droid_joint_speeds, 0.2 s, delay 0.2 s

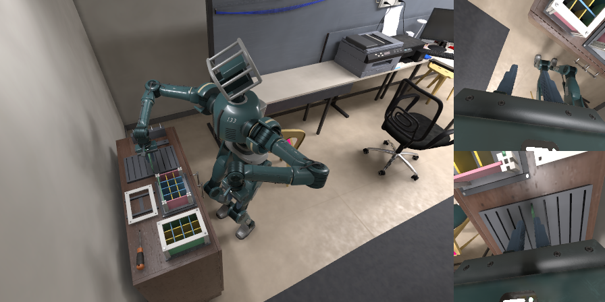R joints 100 54 -113 103 92 -74 -22, 454 -268 930, 0 0 -100, 94 -34 0, 18. L joints 138 75 -125 122 -74 95 -136, 349 330 1078, 0 0 -100, 0 -100 0, 44. Torso joints 418. Base. Camera 741 727 1975, -46 -52 -72, -75 67 -1

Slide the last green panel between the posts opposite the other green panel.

[-0.04, 0.54, 0.00, -0.03, -0.10, -0.02, -0.58, 0.84, 0.00, 0.00, 0.00, 0.00, 0.00, 0.00, 0.00, 0.60, 0.000, 0.000, 0.000, 0.00]
